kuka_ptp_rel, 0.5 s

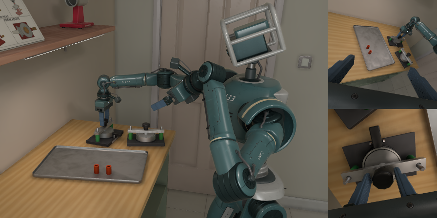R joints 85 50 -89 48 -90 86 -158, 562 -488 94, 0 0 -100, 41 91 0, 47. L joints 74 52 -23 134 -83 83 43, 357 116 409, 48 -69 -54, -69 -68 27, 110. Torso joints 466. Base. Camera 542 1145 737, -16 -93 -33, -99 16 4

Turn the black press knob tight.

R: PTP_REL {A1 -0.05, A2 0.00, A3 0.02, A4 -0.06, A5 0.01, A6 -0.02, A7 -0.24}
R: GRIP(35.9)
